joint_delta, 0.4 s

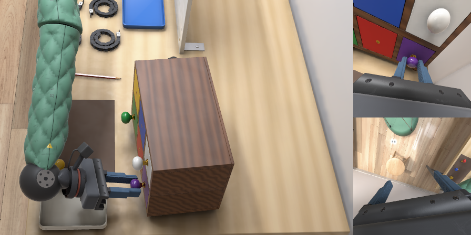R joints 107 27 -84 122 -71 93 -84, 541 47 400, 0 0 -100, 0 100 0, 110. L joints 80 39 -105 77 18 -94 -54, 985 466 71, 44 84 -31, 90 -40 17, 29. Torso joints 678. Camera 1497 42 1222, -42 43 -80, 61 79 10

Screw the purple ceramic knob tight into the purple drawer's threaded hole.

L580477359503582535020494
